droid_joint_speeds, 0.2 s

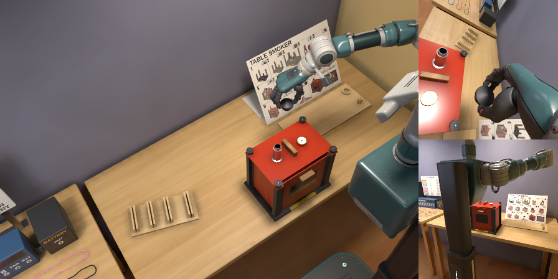R joints 109 42 -105 109 104 -47 -2, 500 2 352, 0 0 -100, 40 92 0, 39, tips 15 20 124, 25 74 126, 6 74 125, -10 43 56, -22 41 51. Torso joints 797. Base. Camera -213 666 1477, 53 -26 -81, -54 -84 -9

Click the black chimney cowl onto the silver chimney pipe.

[0.22, -0.36, -0.08, 0.38, -0.40, 0.18, 0.94, 0.75, 0.000, -0.005, 0.003, -0.002, 0.005, 0.002, 0.000, 0.000, 0.000, 0.000, 0.000, 0.000, 0.000, 0.000, 0.000, -0.002, 0.000, 0.000, 0.00]
